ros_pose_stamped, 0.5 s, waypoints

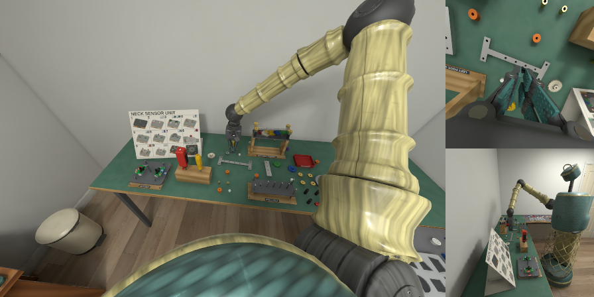R 670 -347 126, -1 -1 -100, 52 85 -1, 8. Base. Head -24 44. Camera 125 -35 725, 66 -30 -69, -41 -91 0
pose: {position: {x: 0.6699, y: -0.3468, z: 0.1261}, orientation: {x: -0.271, y: -0.963, z: 0.006, w: 0.005}}
gripper: {position: 0.0076}
base: {forward: 0.0000, left: 0.0000, turn_left: 0.000}
head: {pan: -0.426, tilt: 0.766}

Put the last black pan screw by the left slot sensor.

pose: {position: {x: 0.7513, y: -0.1649, z: 0.1332}, orientation: {x: -0.271, y: -0.963, z: 0.003, w: 0.003}}
gripper: {position: 0.0000}
